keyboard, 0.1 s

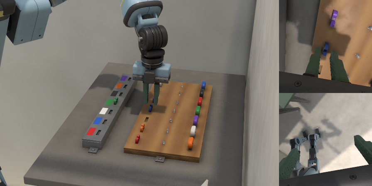R -592 388 813, 0 100 0, -72 0 -70, 110. L 45 667 1315, 0 100 0, 98 0 -21, 20. Base. Camera 720, 1 44 90, 100 -1 0

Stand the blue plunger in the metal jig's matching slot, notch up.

L> a1 f6
